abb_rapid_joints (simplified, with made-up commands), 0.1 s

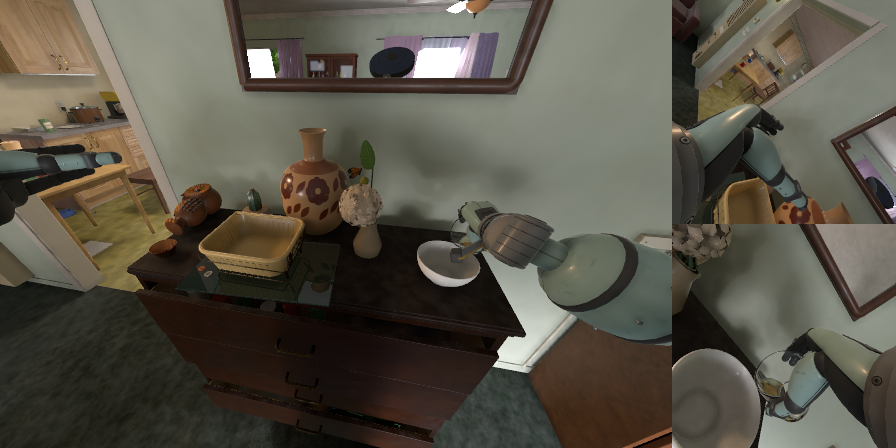R joints 40 67 -37 133 14 -86 51, 543 -381 143, 40 -41 -82, 88 -9 47, 70, tips 15 5 125, 21 89 126, 4 91 125, -12 87 122. L joints 30 56 6 146 32 -81 135, 495 301 365, 82 -57 -3, -56 -82 8, 96, tips 15 12 123, 21 -106 124, 4 -106 125, -13 -107 122. Torso joints 451. Camera 138 -10 457, 83 -9 -54, -11 -99 0
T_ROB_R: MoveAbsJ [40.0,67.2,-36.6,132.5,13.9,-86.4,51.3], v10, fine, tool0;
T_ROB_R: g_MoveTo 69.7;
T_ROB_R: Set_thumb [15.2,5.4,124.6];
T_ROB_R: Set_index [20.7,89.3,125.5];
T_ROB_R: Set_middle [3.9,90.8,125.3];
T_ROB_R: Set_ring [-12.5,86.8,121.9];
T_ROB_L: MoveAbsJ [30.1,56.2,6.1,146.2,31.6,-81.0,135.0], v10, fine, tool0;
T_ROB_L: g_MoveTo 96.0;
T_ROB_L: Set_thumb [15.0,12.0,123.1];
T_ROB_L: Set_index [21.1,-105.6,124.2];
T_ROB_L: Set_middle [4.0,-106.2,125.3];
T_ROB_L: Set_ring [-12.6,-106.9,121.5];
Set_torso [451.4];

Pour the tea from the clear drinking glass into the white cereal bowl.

T_ROB_R: MoveAbsJ [40.4,65.5,-39.5,133.2,8.3,-88.7,48.6], v150, fine, tool0;
T_ROB_R: g_MoveTo 55.0;
T_ROB_R: Set_thumb [15.3,45.4,117.6];
T_ROB_R: Set_index [20.1,67.9,124.5];
T_ROB_R: Set_middle [4.1,77.6,124.1];
T_ROB_R: Set_ring [-11.9,81.0,121.7];
T_ROB_L: MoveAbsJ [30.1,56.2,6.1,146.6,31.6,-81.0,135.0], v40, fine, tool0;
